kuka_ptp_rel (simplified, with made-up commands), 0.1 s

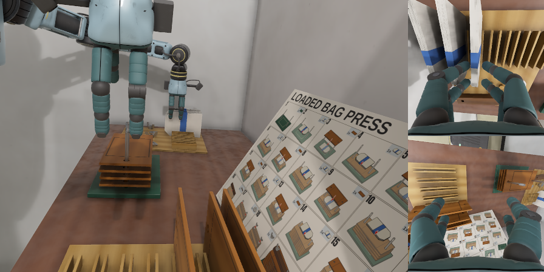R joints 94 69 -84 104 113 -88 -59, 449 -247 265, -4 37 -93, -10 92 38, 107, tips 19 -62 131, 19 61 131, -19 61 131, -19 -61 131. L joints 65 62 -70 71 -106 85 -80, 515 478 93, -1 11 -99, 4 -99 -11, 19, tips 19 18 131, 19 -18 131, -19 -18 131, -19 18 131. Torso joints 739. Base. Camera 517 -639 333, 10 96 -27, 99 -7 10

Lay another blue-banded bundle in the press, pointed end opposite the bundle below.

R: GRIP(107.2)
L: PTP_REL {A1 0.04, A2 -0.09, A3 0.01, A4 -0.30, A5 -0.01, A6 -0.02, A7 -0.22}
L: GRIP(10.2)
L: SET_ring({ring_x 0.0, ring_y -1.5, ring_z 0.0})
